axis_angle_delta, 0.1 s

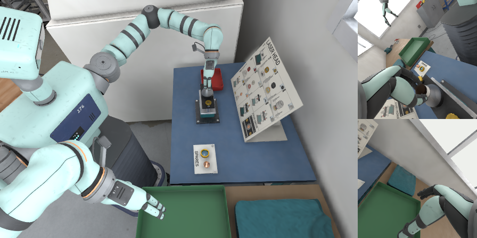R 480 -138 351, 0 0 -100, 100 0 0, 81, tips 13 -10 103, 18 89 104, 3 90 105. L 448 413 200, -1 1 -100, -28 96 1, 21, tips 12 -23 104, 18 -57 105, 3 -55 105. Base. Camera 636 -160 801, -32 48 -82, 91 41 -11

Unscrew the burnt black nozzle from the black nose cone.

right position: 0.0 0.0 0.0
left position: 0.0 0.0 0.0; rotation: 0.00 -0.02 1.00 26.0; gripper: 0.6; thumb: 0.3 -1.5 -0.4; index: -0.1 1.0 -0.3; middle: 0.0 0.4 -0.1
base: 0.0 0.0 0.0
